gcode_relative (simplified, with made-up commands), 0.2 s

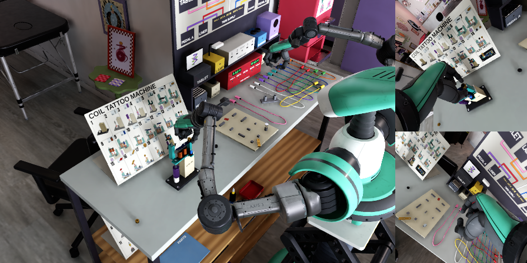R 477 -263 1199, 0 1 -100, 98 18 0, 5, tips 18 33 106, 18 62 108, 7 43 74, -10 40 66, -21 39 60. L 545 195 1082, 4 0 -100, -100 4 -4, 10, tips 15 -29 124, 15 -65 125, 6 -43 74, -10 -40 66, -21 -39 60. Base. Camera -125 922 1950, 50 -58 -65, -76 -65 0

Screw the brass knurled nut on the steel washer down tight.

T2 G91 G1 X-0.5 Y-0.4 Z-0.6 A0.1 B0.1 C0.8 S9.4
